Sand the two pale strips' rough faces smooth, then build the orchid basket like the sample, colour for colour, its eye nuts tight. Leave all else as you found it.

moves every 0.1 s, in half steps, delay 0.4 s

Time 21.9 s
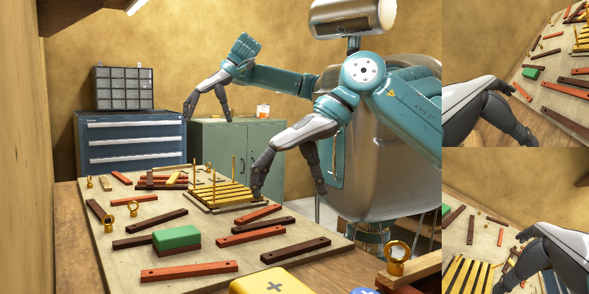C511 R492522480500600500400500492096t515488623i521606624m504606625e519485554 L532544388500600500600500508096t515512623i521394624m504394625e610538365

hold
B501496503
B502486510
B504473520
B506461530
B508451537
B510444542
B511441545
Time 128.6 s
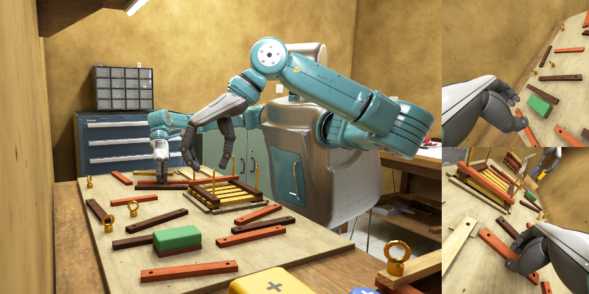C511 R452578518500600501512501401017t515532624i521564625m504564625e473539606 L496536404500600500599500513036t515479624i521428625m504428625e585519403

R528402473500488500500e492454470
R549402455500488498500e491452455
R568414441500486498500e494456445
R581434430500486500500e495462438
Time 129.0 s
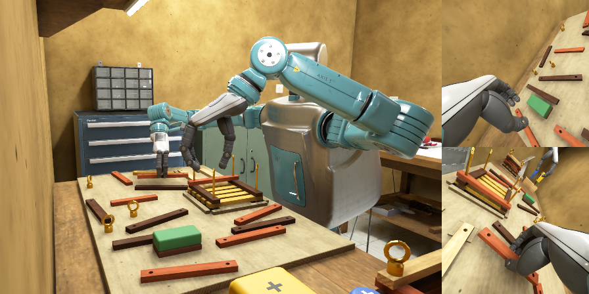C511 R453570517499600500514501401017t515532624i522564625m504564625e473536606 L496536404500600500599500513036t515479624i521428625m504428625e585519403

R589448423498486500500e499466432
R593464420500486500500
R594472418500486500500
R596480417498486500500
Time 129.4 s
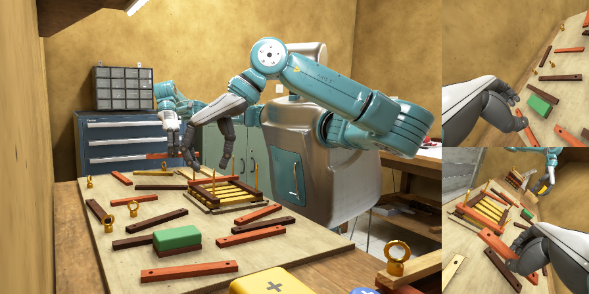C511 R464551507500600501524501403017t515532624i522564625m504564625e471526597 L496536404500600500599500513036t515479624i521428625m504428625e585519403

R597486415498486500500e519480412
R597492415498486500500e526480411
R594498418500488500500e532486411
R583506428500488500500e534490421
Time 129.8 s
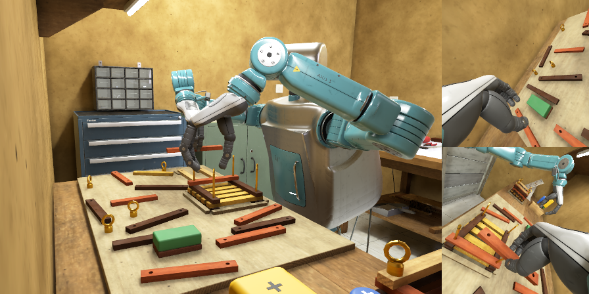C511 R484544490499600501534501406017t515532624i522564625m504564625e472520581 L496536404500600500599500513036t515479624i521428625m504428625e585519403

R568512441498490500500e529486443
R541522464498494500500e519482471
R518528485e506492493
R505516497498498500500e500498502
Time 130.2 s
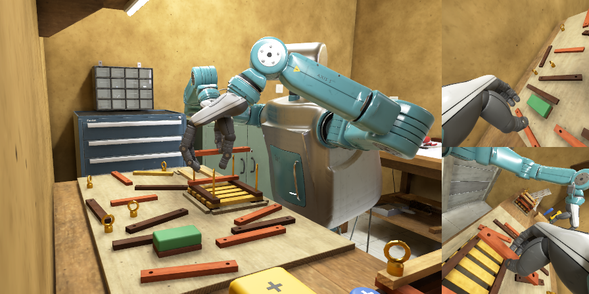C511 R505542473500600501543501409017t515532624i522564625m504564625e477516562 L496536403500600500599500513036t515479624i521428625m504428625e585519403

Re500498502
hold
hold
R500506502
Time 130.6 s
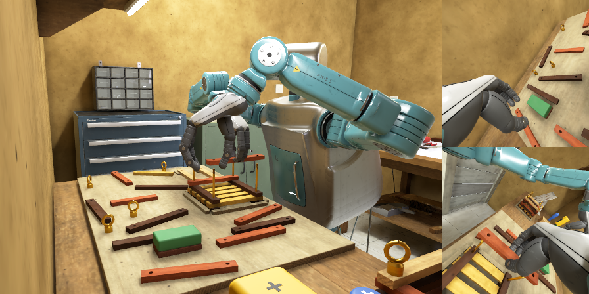C511 R512547466500600500546501411017t515532624i522564625m504564625e482513554 L496536404500600500599500513036t515479624i521428625m504428625e585519403

R500510502500500502500
R500510502
R500508500
R500508500
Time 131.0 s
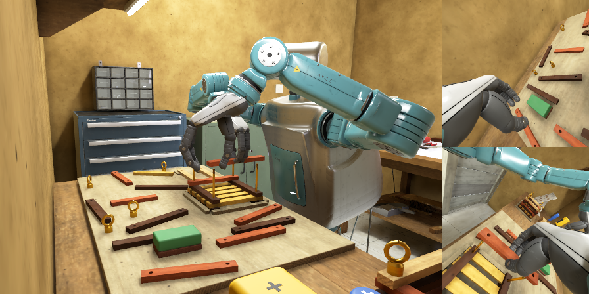C511 R512547466500600500547500412017t515532624i522564625m504564625e482513554 L496536404500600500599500513036t515479624i521428625m504428625e585518403

R500510500
hold
hold
R500500500
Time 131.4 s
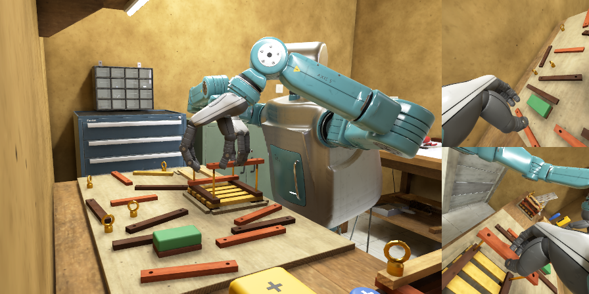C511 R512549466499600500547500411017t515532624i522564625m504564625e481513555 L496536404500600500599500513036t515479624i521428625m504428625e585518403

hold
R500502500
R500506500
R500512500502500502500
R500514500
R500514500
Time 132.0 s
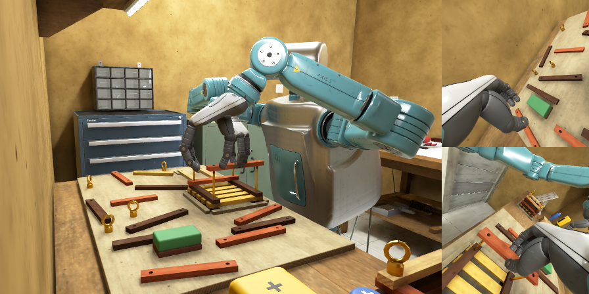C511 R512550466499600499547500412017t515532624i522564625m504564625e481514555 L496536404500600500599500513036t515479624i521428625m504428625e585518403

hold
R500504500
hold
R500500500
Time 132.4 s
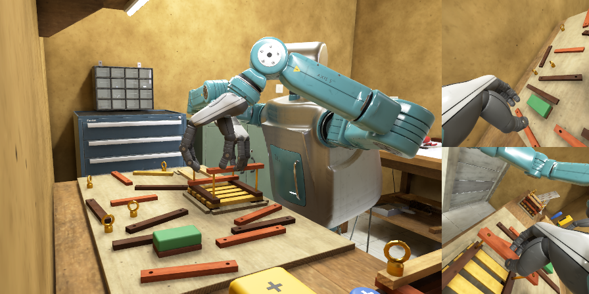C511 R512553466498600500547501412017t515532624i522564625m504564625e481515555 L496536404500600500599500513036t515479624i521428625m504428625e585518403

R500502500
R500522500498500498500
R500544500
R500556500
R500556500
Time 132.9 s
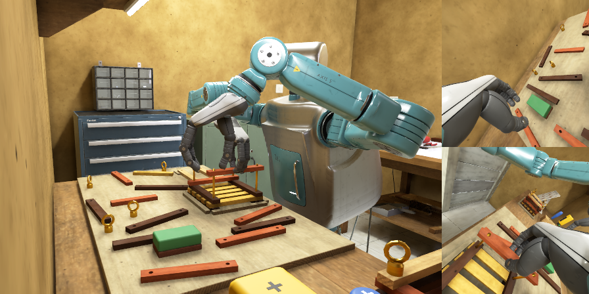C511 R512554466498600500547501412017t515532624i522564625m504564625e481516555 L496536404500600500599500513036t515479624i521428625m504428625e585518403

R500548500e496520501
R500538500t501510498i499493499m500496499
R500520500t500503499i500498499m500498499
R500508500t500499500i500501500m500501500
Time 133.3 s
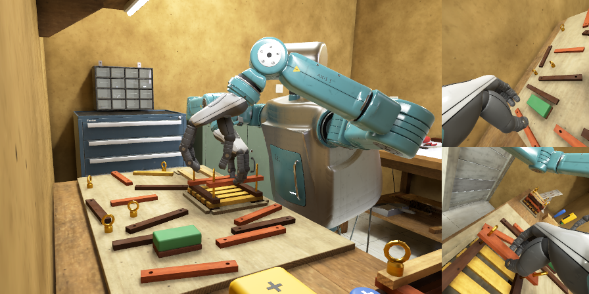C511 R512563466499600500547500412017t515532624i522564625m504564625e480520555 L496536404500600500599500513036t515479624i521428625m504428625e585518403

Ri500502500m500502500
Rt500499500i500502500m500502500
R500500500t500498500i500502500m500503500
Rt500497500i500503500m500503500
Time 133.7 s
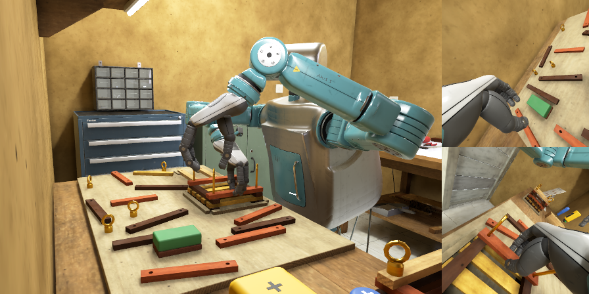C511 R512569466499600500547500412019t515530624i521564625m504564625e479524555 L496536404500600500599500513036t515479624i521428625m504428625e585519403

Rt500496500
R500492500t500496500i500503500m500503500 L499498496500494500500t500499500m500501500
R500470500500502500500t500495500i500504500m500504500 L494490480500474500500t500495500i500503500m500502500
R499444504500506500500 L489486465500456500500t500499500i500500501m500501500
R492418517500516500500 L486496454500446500500i500500501e479486504
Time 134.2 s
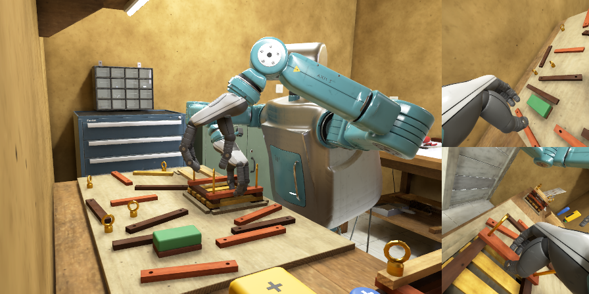C511 R512570466499600500547500412024t515528624i521567625m504568625e479524555 L496536404500600500599500513036t515479624i521428625m504428625e585519403

R484404533500524500500 L483512449500442500500i500499500e481488504
R475406558500530500500 L482524451500440502500
R466420581500532498500e485440585 L486534454498440500500
R458436597500532498500e485452603 L488544462498440500500
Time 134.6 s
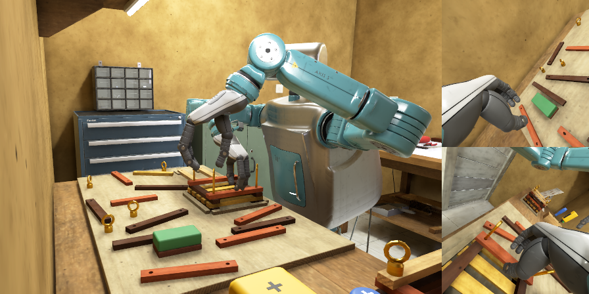C511 R512564467499600500545500411034t515523624i521571625m504572625e479521556 L495535400500600500595500530032t515476624i521429626m504429625e583518403

R456450605500532498500e490464610 L490550469498440500500
R455464609502532500500 L493556476500442502500
R453474612502532500500 L494560480500442500500
R450480614502532498500 L493558484500440500500
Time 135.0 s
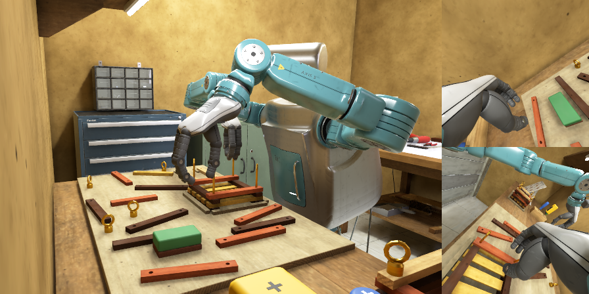C511 R507544478499600499526500403035t515522624i521572625m504572625e477508568 L492539389500600500574499567034t515477624i521428626m504429625e578517404

R450486616500532498500e517506618 L496558491498440500500
R450492614500532498500e526510616 L497560493498440500500
R451496612502532498500e533514610 L499560496500442500500
R454500607502530500500 L498554498500448500500
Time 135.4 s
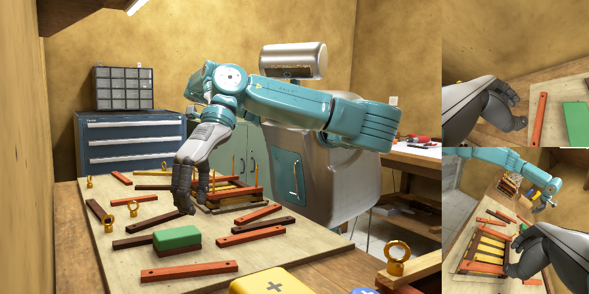C511 R497536501499600499502499400035t515522624i521572625m504572625e475503593 L490551383500600500539500592034t515477624i521428626m504429625e572518405

R460504596502526500500 L500544500500458500500
R470514571502520500500 L500524500498476502500
R480518545502514498500
R491512521 L500500498500500500500
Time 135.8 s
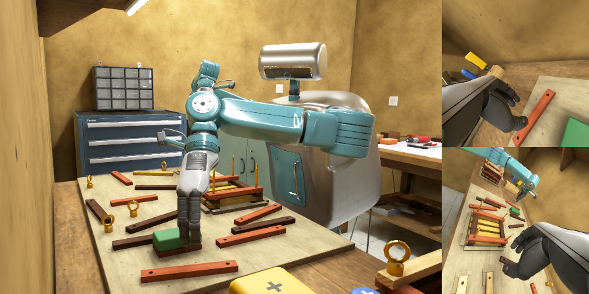C511 R487534525500600499478499402035t515522624i521572625m504572625e480505618 L490563382500600500496500600034t515477624i521428626m504429625e561522408

R497504505500502500500
hold
hold
L500518502
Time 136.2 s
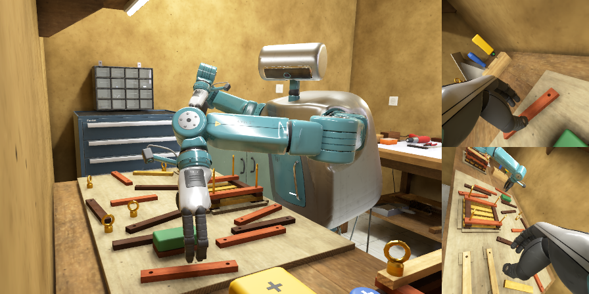C511 R480536541500600500463500407035t515522624i521572625m504572625e487511633 L490569382500600499476501597034t515477624i521428626m504429625e557525410

L498536502e502508500
L498542500
L500536500t500498500i500503500m500503500
L500524500t500492500i500509500m500508500
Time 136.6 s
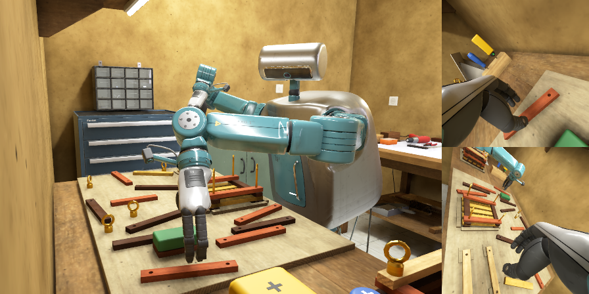C511 R480537542500600500462500407035t515522624i521572625m504572625e487511633 L489569381500600500476500597034t515477624i521428626m504429625e557525410

L500510500t500489500i500513500m500512500
L500502500t500497500i500504500m500502500
L500502502t500496499i500503499m500501499
Lt501490497i500505497m500502498
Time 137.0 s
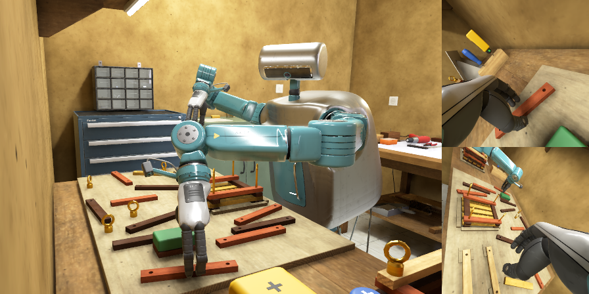C511 R480536542500600500462500407035t515522624i521572625m504572625e487511633 L489577382500600500476500597033t515477624i521429626m504429625e557527410

L500502500t501486496i500508497m500504498
hold
Li499509498m500505499
L500496498
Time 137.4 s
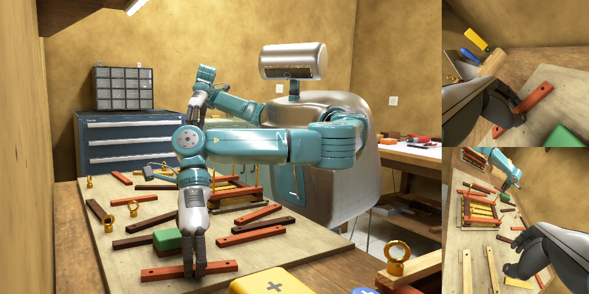C511 R480536542500600500462500407035t515522624i521572625m504572625e487511633 L489578382500600500476500597020t515471624i521437626m504436625e557528410

L500476500502502500500
L499450504502508500500
L500422516500520500500
L500408535500534500500
L499406561500542500500e524458493
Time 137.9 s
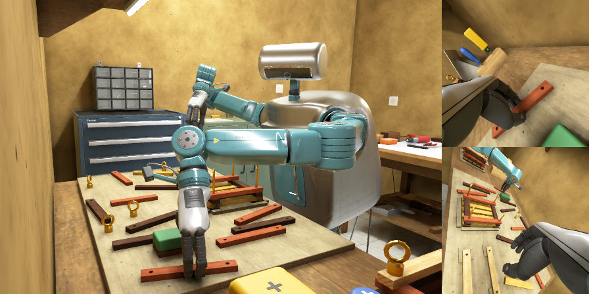C511 R480537542500600500463500407035t515522624i521572625m504572625e487511633 L489578382500600500476500597018t515470624i521437625m504437625e557528410

L499416586500544500500e519462496
L501432605500544498500e515468499
L502448613500546498500
L500460621500546500500
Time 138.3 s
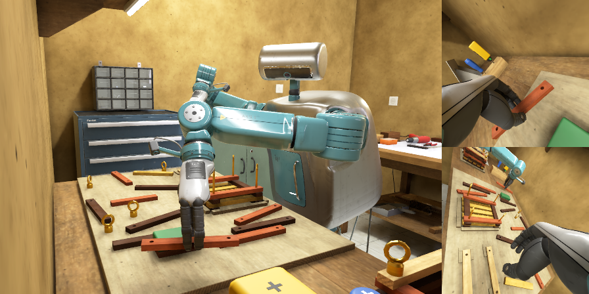C511 R480537542500600500463500407035t515522624i521572625m504572625e487511633 L489564385500600500490500600017t515470624i521438625m504437625e560523409

L499470625502546500500e490474510
L499478627502544498500e487464513
L501482627502544498500e478470518
L501488627502546498500e469482520
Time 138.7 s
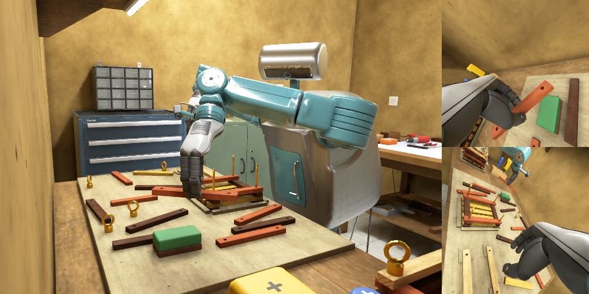C511 R480537542500600500463500407035t515522624i521572625m504572625e487511633 L489549406500600500523500597017t515470624i521438625m504437625e563516408

L500492629502546500500e462484524
L498496629500544500500e457484527
R500500500 L499498625500544500500e451486534
L500504613502540498500e456490531
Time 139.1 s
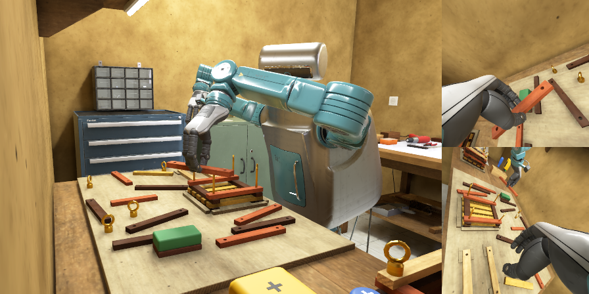C511 R480537542500600500462500407035t515522624i521572625m504572625e487511633 L489543432500600500553500585017t515470624i521438625m504437625e560510411

L500512594502534498500
L499522559502524500500
L500526529502514500500
L502520509
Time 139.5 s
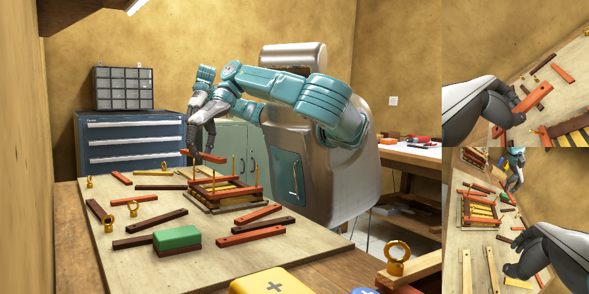C511 R480536542500600500462500407035t515522624i521572625m504572625e487511633 L489542459500600499578501562017t515470624i521438625m504437625e551507417

hold
hold
hold
hold
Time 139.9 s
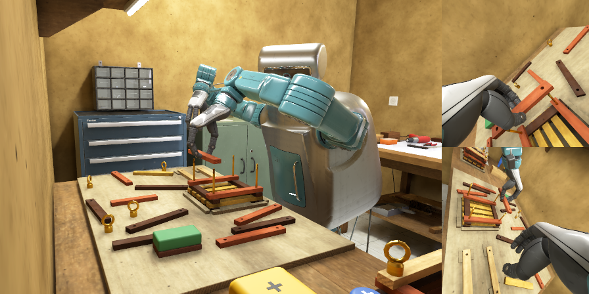C511 R480536542500600500463500407035t515522624i521572625m504572625e487511633 L489546473500600500588500547017t515470624i521438625m504437625e546507421

hold
L498504498500500502500
L499508496499502504500
L498510498
L500508500
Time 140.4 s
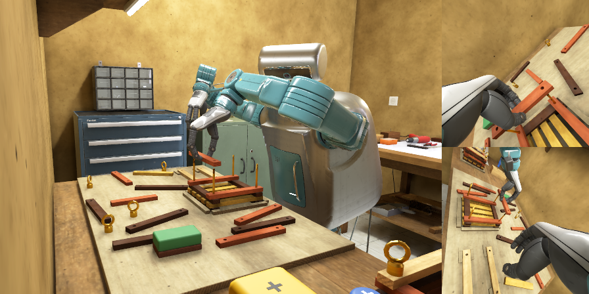C511 R480537542500600500463500407035t515522624i521572625m504572625e487511633 L489547474500600500589500546017t515470624i521438625m504437625e545508421

L500510500
L500510500
L500508500
hold
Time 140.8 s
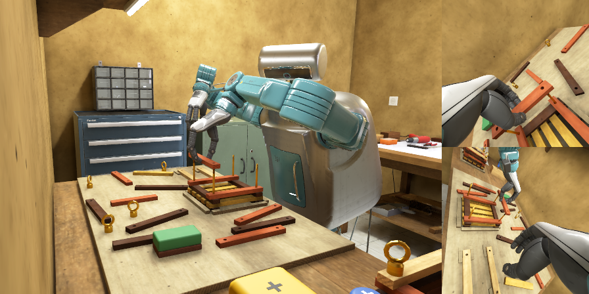C511 R480537542500600500463500407035t515522624i521572625m504572625e487511633 L489549473499600500589501546017t515470624i521438625m504437625e546509420

hold
hold
L500506500498500500500
L500512500
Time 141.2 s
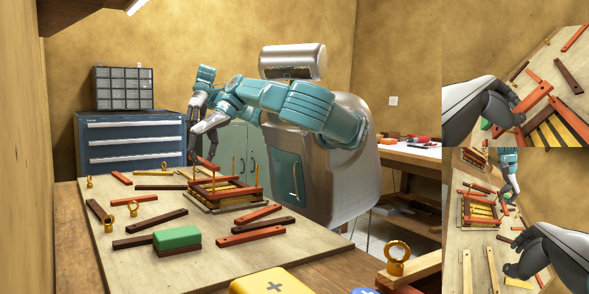C511 R480537542500600500462500407035t515522624i521572625m504572625e487511633 L489550473499600500589501546017t515470624i521438625m504437625e546510420

L500514500
L500512500
L500508500
hold
hold
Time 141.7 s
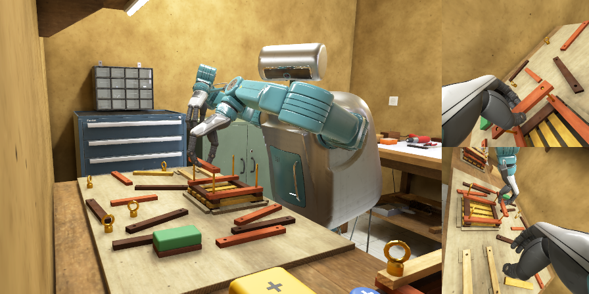C511 R480537542500600500462500407035t515522624i521572625m504572625e487511633 L489552473499600499589502546017t515470624i521438625m504437625e545510420

hold
L500528500
L502556500
L502564498
L500552500t500490497i500506498m501503498e498522498
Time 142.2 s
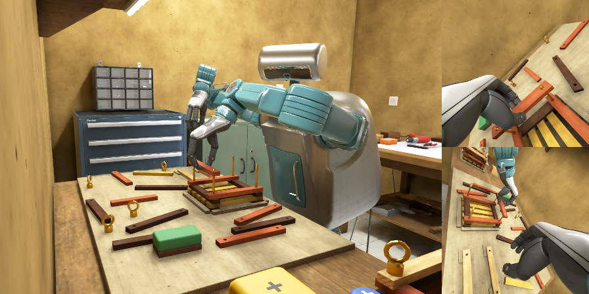C511 R480537542500600500463500407035t515522624i521572625m504572625e487511633 L489553473499600499589502546017t515470624i521438625m504437625e545511420

L500530500t500497499i500502499m500501499
L500512500t500501500i500499500m500499500
L500504500t500501500i500499500
Lt500502500i500498500m500498500
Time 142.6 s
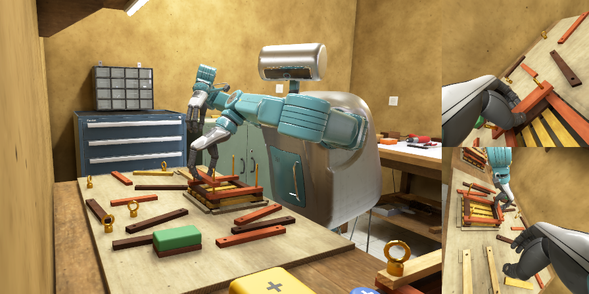C511 R480537542500600500463500407035t515522624i521572625m504572625e487511633 L489562473499600499589502546017t515470624i521438625m504437625e544516419

Lt500502500i500498500m500497500
Lt500505500i500494500m500495500
Lt500503500i500495500
hold
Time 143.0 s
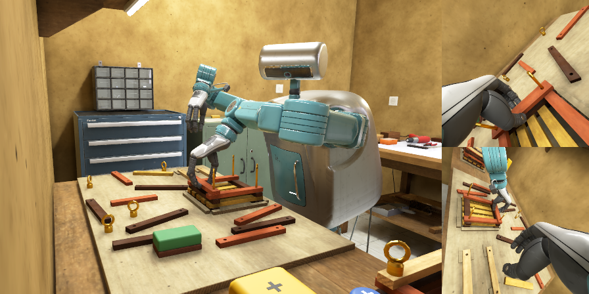C511 R480537542500600500463500407035t515522624i521572625m504572625e487511633 L489567473499600499589502546020t515471624i521436625m504436625e544518419

L500492500t500502500i500498500m500497500
L500468500500504500500
L504442493500514500500
L517424469500534500500
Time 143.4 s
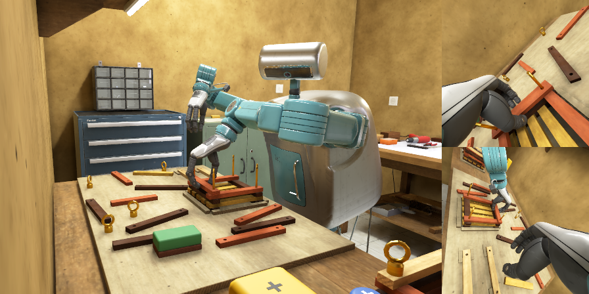C511 R480537542500600500462500407035t515522624i521572625m504572625e487511633 L489566473499600499589502546029t515475624i521431625m504431625e544518419

L531424443502554498500
L545444418502562498500
L552466403500564500500
L556486396498566500500
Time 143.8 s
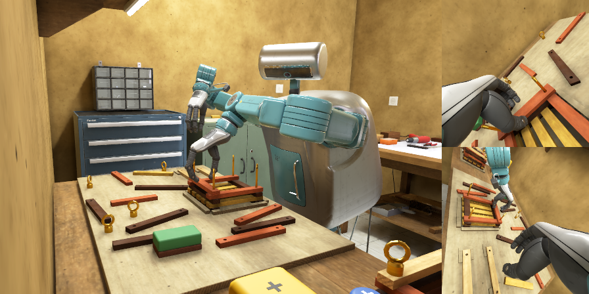C511 R480537542500600500462500407035t515522624i521572625m504572625e487511633 L489560473499600499591502542033t515477624i521429625m504429625e546515418

L556498394498566500500
L556508394500566498500
L556516396500566498500
L555530399498566500500
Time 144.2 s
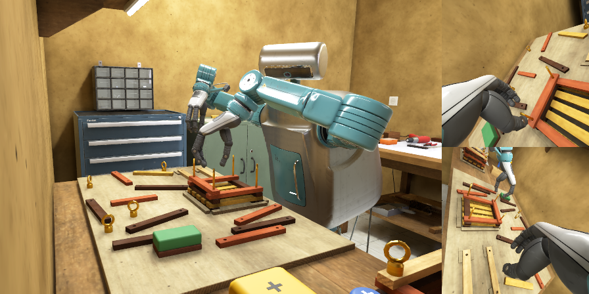C511 R480537542500600500463500407035t515522624i521572625m504572625e487511633 L498548457499600500600501501033t515477624i521429625m504428625e572517405

L551546407498566500500
L542566421498564500500
L531578441498560500500
L518574467498548500500
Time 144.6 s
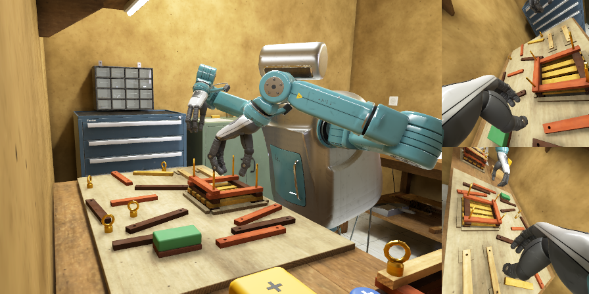C511 R480537542500600500463500407035t515522624i521572625m504572625e487511633 L510549435500600501589501455034t515477624i521429625m504428625e595524402

L507558487498534500500e482506498
L503530497498518500500e492498498
hold
L500500500
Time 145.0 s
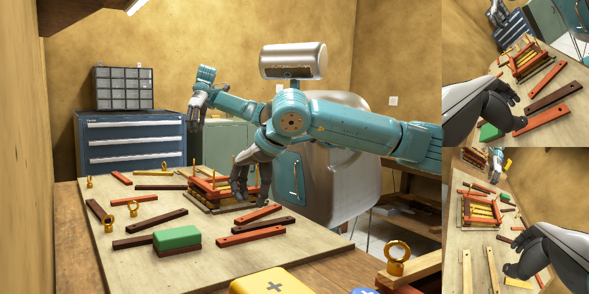C511 R480537542500600500462500407035t515522624i521572625m504572625e487511633 L519562418500600501560501420034t515477624i521429625m504428625e600528403

hold
L500504500
L498518500
L498530500
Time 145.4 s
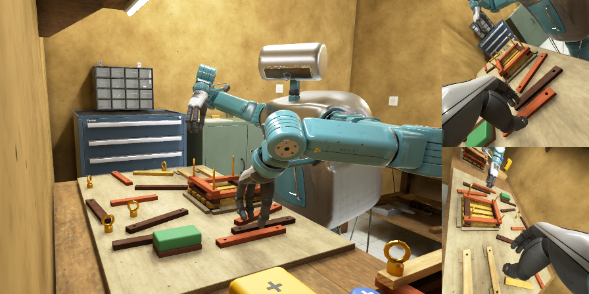C511 R480537542500600500463500407035t515522624i521572625m504572625e487511633 L520569416500600500547500412034t515477624i521429625m504428625e598529402

L500530500
L500522500
L500516500
L500510498
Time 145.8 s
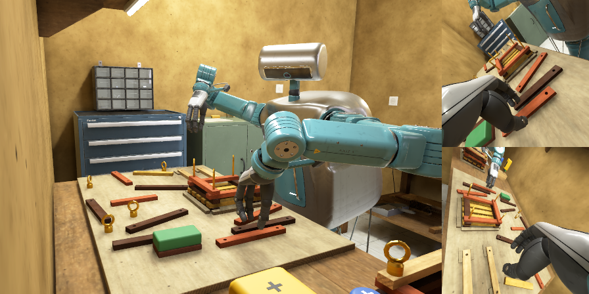C511 R480537542500600500463500407035t515522624i521572625m504572625e487511633 L520571416500600500547500412034t515477624i521429625m504428625e598529402

L504504493
L506502489
L507502487
L507502487
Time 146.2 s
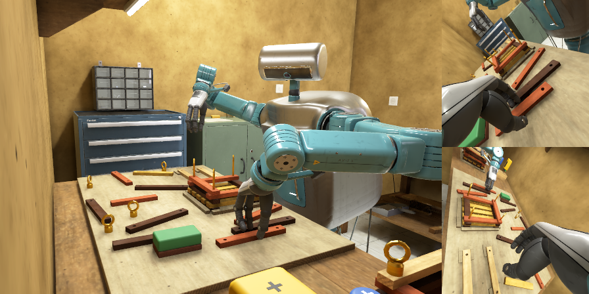C511 R480537542500600500463500407035t515522624i521572625m504572625e487511633 L520576416500600500547500412034t515477624i521429625m504428625e598530402

L507500485
L507500487
L504500493
L500498500
